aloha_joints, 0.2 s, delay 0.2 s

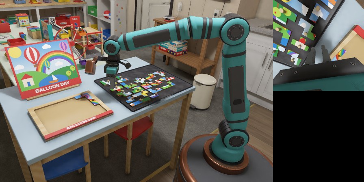R joints -66 11 97 0 71 -2, 348 640 859, 0 1 -100, -92 39 1, 22. Camera -649 838 1422, 82 -28 -50, -29 -96 6
[-1.147, 0.199, 1.688, 0.005, 1.246, -0.027, 0.20]

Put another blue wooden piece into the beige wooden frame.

[-1.020, 0.078, 1.854, -0.004, 1.204, 0.591, 0.20]
